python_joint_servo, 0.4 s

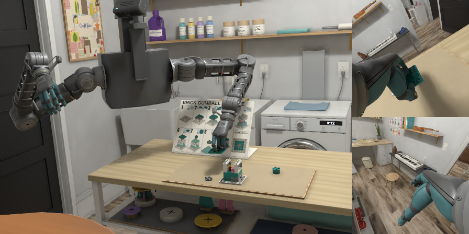R joints -12 60 52 135 83 -94 48, 380 -382 393, 11 41 -91, 97 -26 0, 96, tips 15 -12 123, 21 106 124, 4 106 125, -13 107 122. L joints 70 92 -100 133 77 -30 -4, 362 267 107, -3 -7 -100, -70 71 -3, 19, tips 17 -23 106, 17 -71 108, 7 -44 65, -10 -41 57. Torso joints 436. Base. Camera 1935 -416 645, -93 29 -21, 31 95 -7
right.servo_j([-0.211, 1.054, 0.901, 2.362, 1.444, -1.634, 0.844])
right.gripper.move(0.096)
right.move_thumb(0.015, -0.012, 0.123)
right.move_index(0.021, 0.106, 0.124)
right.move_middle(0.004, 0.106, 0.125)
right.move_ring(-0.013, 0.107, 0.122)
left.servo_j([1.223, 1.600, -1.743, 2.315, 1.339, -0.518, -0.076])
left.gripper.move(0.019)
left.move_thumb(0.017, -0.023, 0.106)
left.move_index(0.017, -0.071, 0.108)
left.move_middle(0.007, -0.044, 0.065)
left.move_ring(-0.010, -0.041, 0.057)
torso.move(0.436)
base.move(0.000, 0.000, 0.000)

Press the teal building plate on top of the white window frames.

right.servo_j([-0.212, 1.052, 0.901, 2.363, 1.443, -1.634, 0.843])
left.servo_j([1.353, 1.403, -1.730, 2.072, 1.530, -0.599, -0.156])
left.gripper.move(0.004)
left.move_thumb(0.017, -0.028, 0.105)
left.move_index(0.018, -0.066, 0.106)
left.move_middle(0.007, -0.045, 0.063)
left.move_ring(-0.010, -0.043, 0.056)
